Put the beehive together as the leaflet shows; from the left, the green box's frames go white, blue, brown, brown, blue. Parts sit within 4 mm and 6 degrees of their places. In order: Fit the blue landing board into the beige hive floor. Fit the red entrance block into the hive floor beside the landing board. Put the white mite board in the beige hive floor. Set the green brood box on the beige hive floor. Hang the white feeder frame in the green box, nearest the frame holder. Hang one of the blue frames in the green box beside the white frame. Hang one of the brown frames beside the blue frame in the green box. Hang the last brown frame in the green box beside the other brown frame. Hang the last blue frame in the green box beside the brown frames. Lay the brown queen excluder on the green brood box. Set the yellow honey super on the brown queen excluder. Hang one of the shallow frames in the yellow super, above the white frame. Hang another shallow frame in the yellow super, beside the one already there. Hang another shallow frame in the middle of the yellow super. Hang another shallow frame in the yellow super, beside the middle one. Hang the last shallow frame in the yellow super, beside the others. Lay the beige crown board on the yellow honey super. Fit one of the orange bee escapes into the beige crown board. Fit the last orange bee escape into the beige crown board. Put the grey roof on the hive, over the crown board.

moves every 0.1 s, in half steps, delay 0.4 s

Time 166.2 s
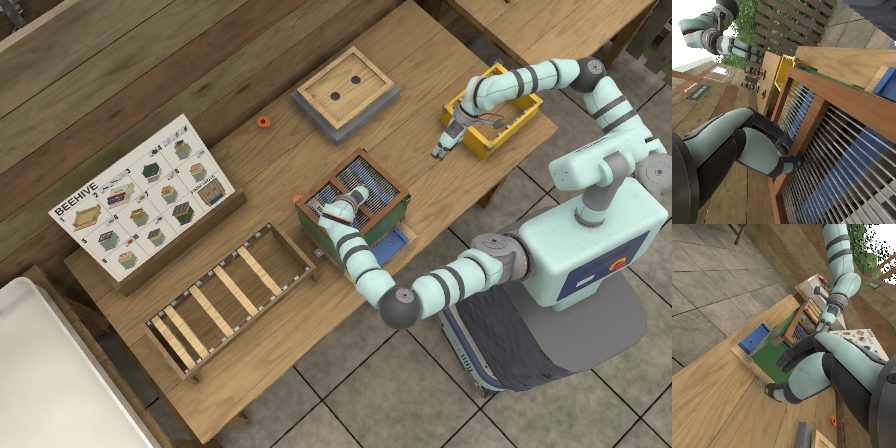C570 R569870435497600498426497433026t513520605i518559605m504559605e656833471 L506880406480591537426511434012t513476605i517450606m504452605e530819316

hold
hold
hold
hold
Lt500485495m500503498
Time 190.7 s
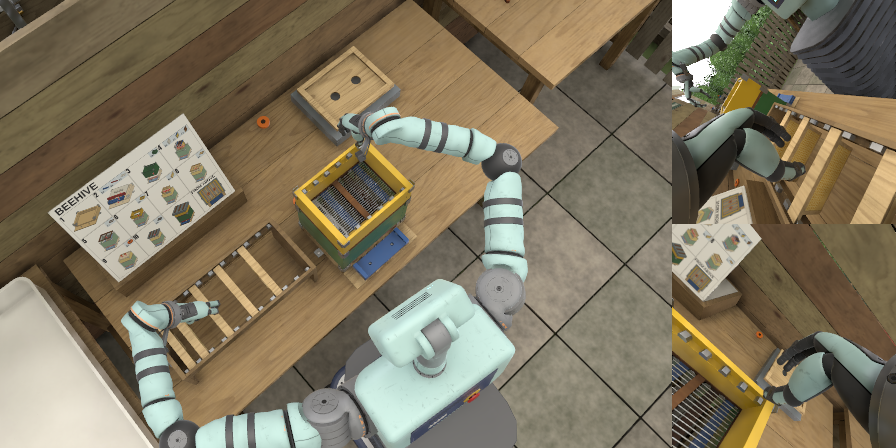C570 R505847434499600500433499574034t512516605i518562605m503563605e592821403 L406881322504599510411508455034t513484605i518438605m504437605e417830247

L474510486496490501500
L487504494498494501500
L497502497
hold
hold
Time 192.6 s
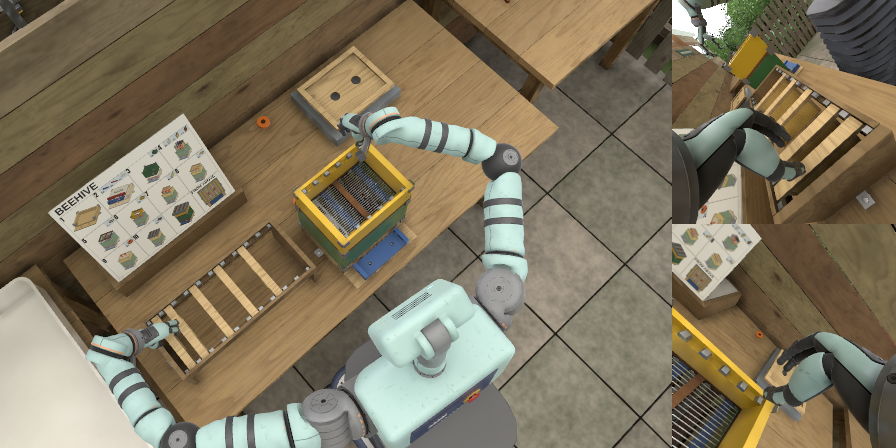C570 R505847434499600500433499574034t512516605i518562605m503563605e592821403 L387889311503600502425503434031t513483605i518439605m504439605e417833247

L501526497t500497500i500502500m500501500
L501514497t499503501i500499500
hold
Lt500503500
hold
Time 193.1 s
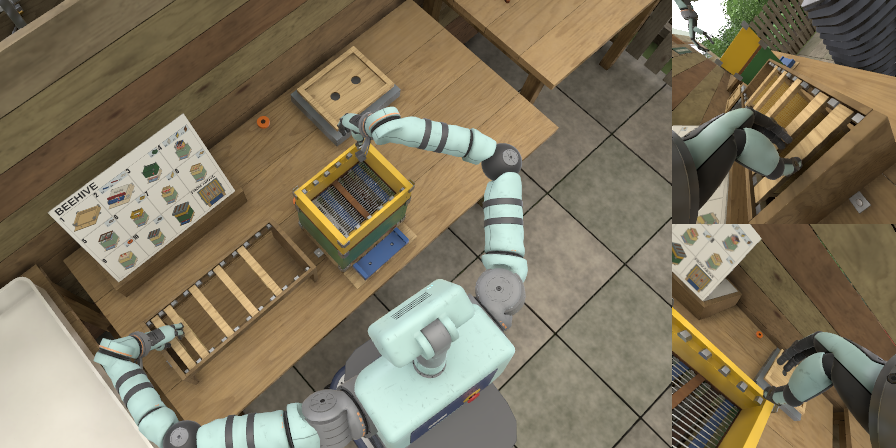C570 R505847434499600500433499574034t512516605i518562605m503563605e592821403 L387899311503600502425504434023t513477604i518442605m504441605e417837249

Li500501500
hold
Lt499501500i500502500m500501501
Li500504500m500504500
Li500504500
Li500504500m500505500
Li500505500m500504500
Lm500504500
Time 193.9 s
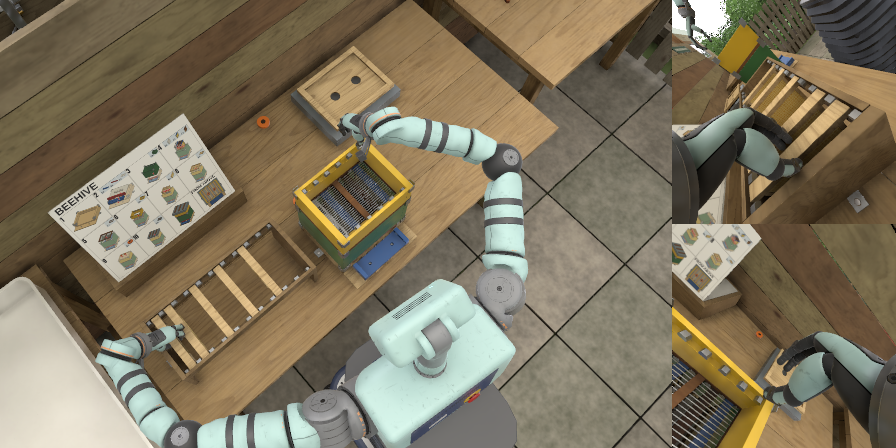C570 R505847434499600500433499574034t512516605i518562605m503563605e592821403 L387900311502600502425503434023t513479604i518443605m504444605e417838249

Lt499500500i500501500m499500500
L499504498t500493499i500503499m500502499
Lt501487497i500507497m500503498
Lt501483495i500510496m501506497
L502500499
L502484499i499510497
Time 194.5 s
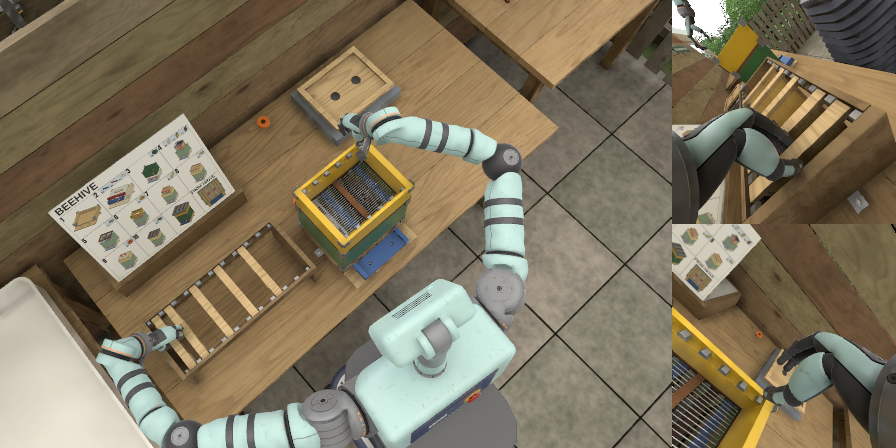C570 R505847434499600500433499574034t512516605i518562605m503563605e592821403 L388900311502600502425503434019t513480604i518448606m503448605e417838249

L502462499m500506498
L502440499
L503426497
L504410499
L508402504
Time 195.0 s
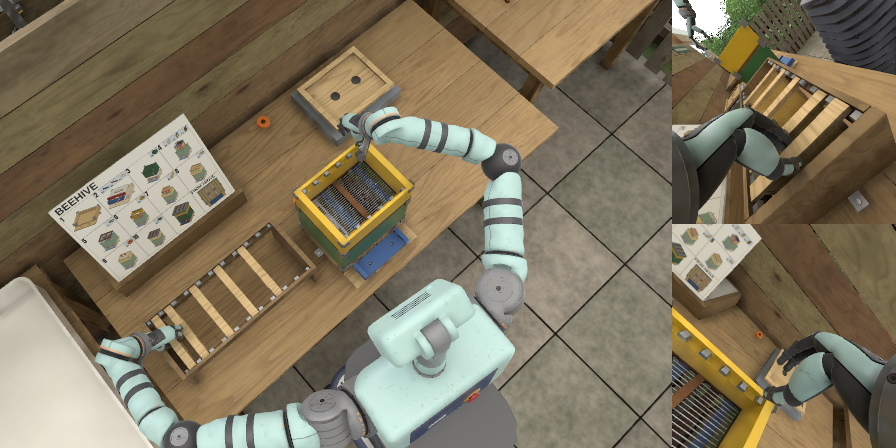C570 R504847434499600500433499574034t512516605i518562605m503563605e592821403 L387897311503600502425503434017t513477604i518448605m504448605e417836248

R502500499 L522404514
L539412527
L557432542
L571452554500500500500
L579466557
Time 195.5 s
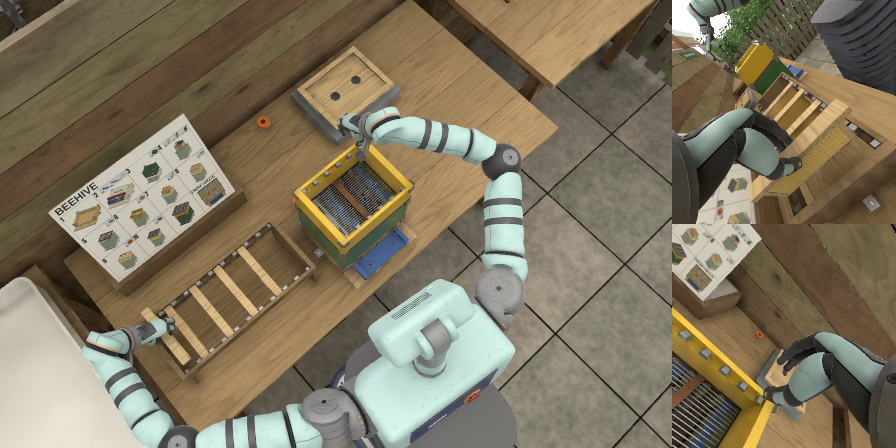C570 R505847434499600500433499574034t512516605i518562605m503563605e592821403 L389872313502600502425503434017t513477604i517448605m504448605e417825245

L582472559
L582472561
L582472561
L582472561
L582472561
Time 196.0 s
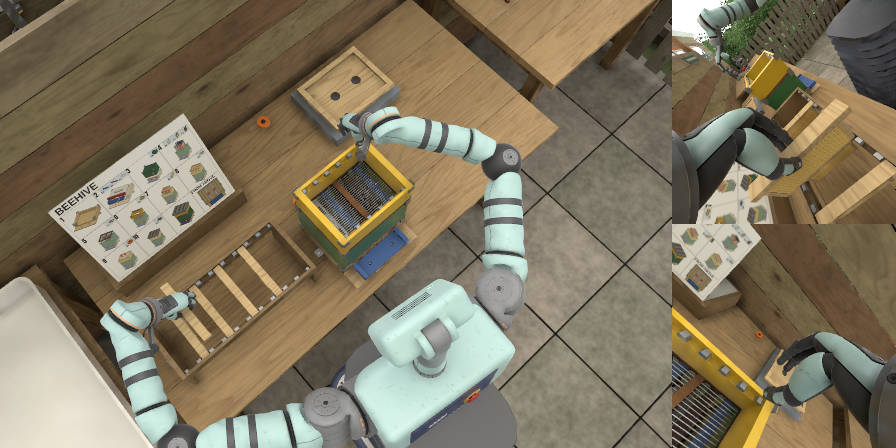C570 R505847434499600500433499574034t512516605i518562605m503563605e592821403 L408859328502600502425502434017t513477604i517448605m504448605e417822248

L580472559500500500500
L580472559
L582472559
L582472559
L580472559
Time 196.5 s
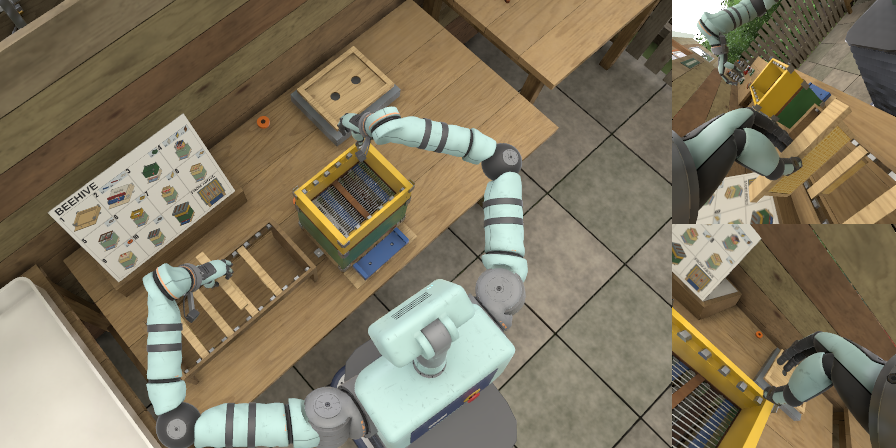C570 R505847434499600500433499574034t512516605i518562605m503563605e592821403 L430851345501600501425502434017t513477604i517448605m504448605e416822260

L580472559
L582472559
L582472559
L580472559
L580472559
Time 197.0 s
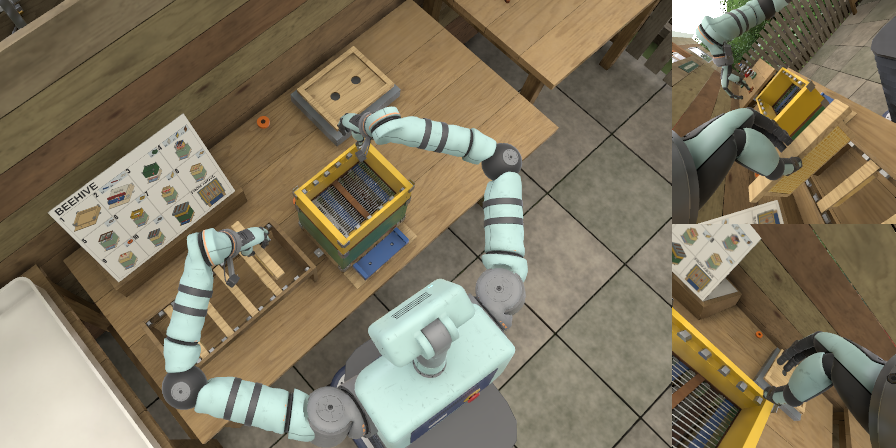C570 R505847434499600500433499574034t512516605i518562605m503563605e592821403 L452843362501600501425502434017t513477604i517448605m504448605e419821280

L580472559
L580474559
L576482556
L573496551
L554524539
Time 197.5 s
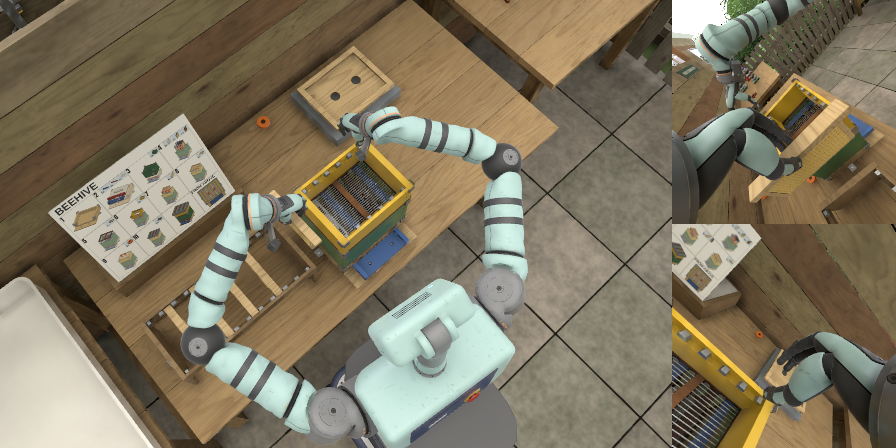C570 R505847434499600500433499574034t512516605i518562605m503563605e592821403 L475835380501600501425501434017t513477604i517448605m504448605e429815302

L532546525
L514548510
L504538501
L499522498
L499510496
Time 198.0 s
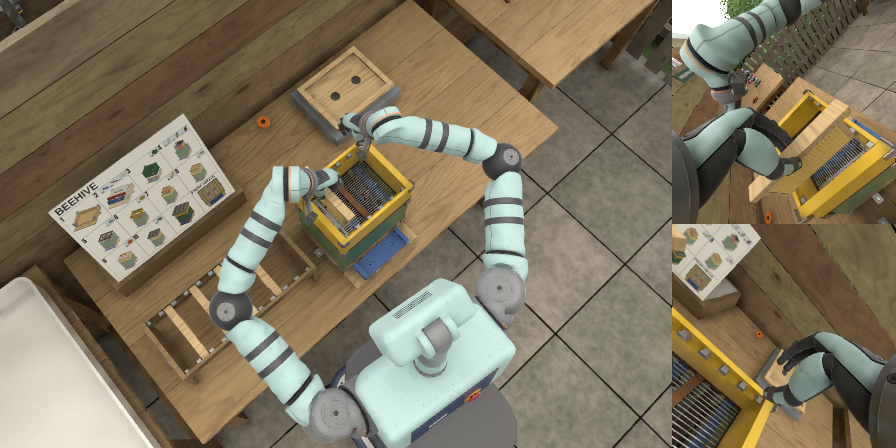C570 R505847434499600500433499574034t512516605i518562605m503563605e592821403 L491838392501600501425501434017t513477604i517448605m504448605e441815316

hold
hold
L501500497
hold
hold
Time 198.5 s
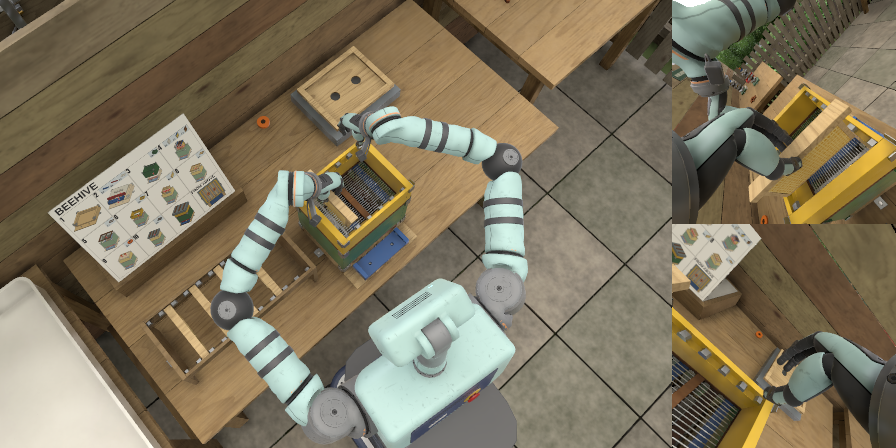C570 R505847434499600500433499574034t512516605i518562605m503563605e592821403 L492844393502600501425502434017t513477604i517448605m504448605e440819316

hold
L499500496
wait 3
L499516498499502498500
L497534499499502496500
L497550499498500494500
L501560496497500497500
L502556495497500499500
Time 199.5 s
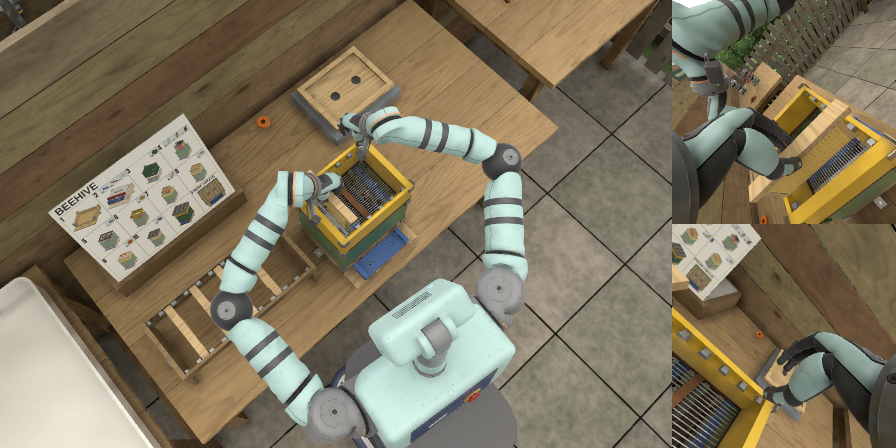C570 R505847434499600500433499574034t512516605i518562605m503563605e592821403 L492844393502600501425502434017t513477604i517448605m504448605e440820316

L501546497
L499532498
L501518497
L501510497
L499504498
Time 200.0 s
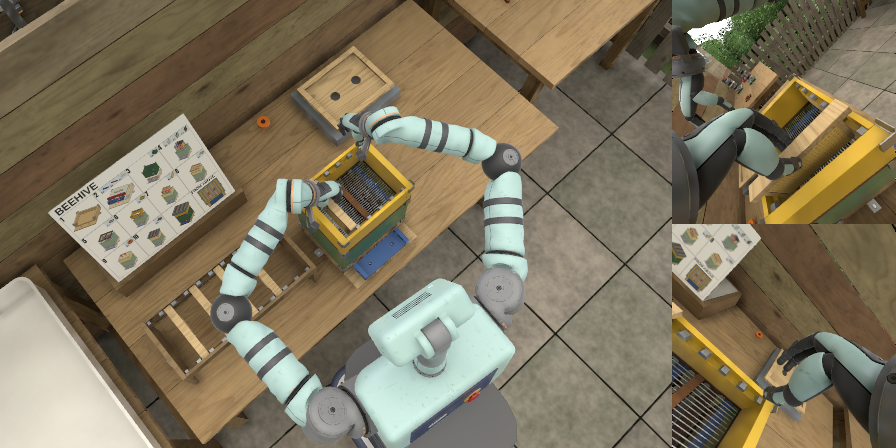C570 R505847434499600500433499574034t512516605i518562605m503563605e592821403 L492859392505600499425503434017t513477604i517448605m504448605e438829315

hold
L498500501
Lt500485496i500511496
L499500498
L499504498503500501500
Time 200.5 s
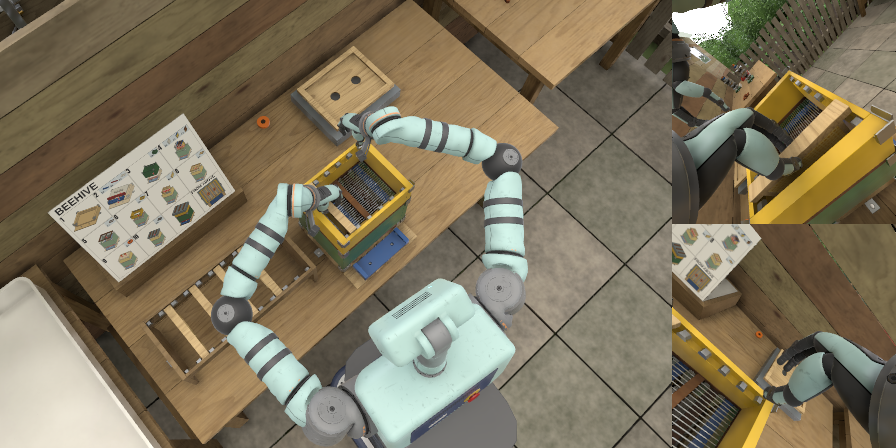C570 R505847434499600500433499574034t512516605i518562605m503563605e592821403 L491863393505600499425503434017t513477604i517448605m504448605e438831315

L501506497
L501508497503500503500
L501512497
L501512496
L501510496
